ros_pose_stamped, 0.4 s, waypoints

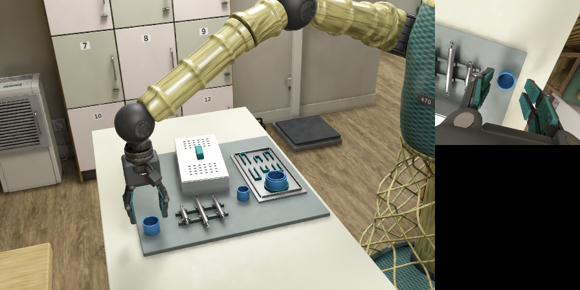R 1007 -136 79, 0 1 -100, 96 -27 -1, 63. Base. Camera 1325 762 763, -44 -76 -48, -85 52 -4
pose: {position: {x: 1.0068, y: -0.1362, z: 0.0789}, orientation: {x: -0.797, y: -0.604, z: -0.001, w: 0.004}}
gripper: {position: 0.0626}
base: {forward: 0.0000, left: 0.0000, turn_left: 0.000}

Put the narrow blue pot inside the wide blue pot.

pose: {position: {x: 1.0034, y: -0.1350, z: 0.0689}, orientation: {x: -0.797, y: -0.604, z: 0.001, w: 0.001}}
base: {forward: 0.0001, left: 0.0000, turn_left: 0.000}
